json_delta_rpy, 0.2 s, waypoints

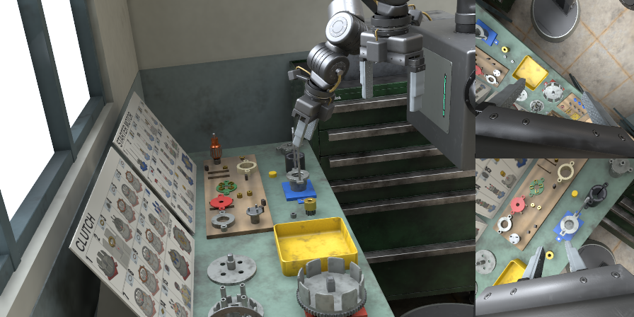R 443 -22 986, 28 -25 -93, -66 -75 0, 40. L 319 271 1160, 0 0 -100, -47 88 0, 110. Base. Camera 637 1266 1490, -2 -92 -39, -99 6 -10

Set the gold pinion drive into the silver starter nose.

{"right": {"position": {"x": 0.9, "y": 28.0, "z": -37.4}, "rotation": {"roll": -1.8, "pitch": -2.6, "yaw": 20.0}}, "left": {"position": {"x": 0.7, "y": -0.4, "z": 0.2}, "rotation": {"roll": 0.2, "pitch": -0.1, "yaw": -0.1}}, "base": {"forward": 0.1, "left": 0.0, "turn_left": 0.0}}
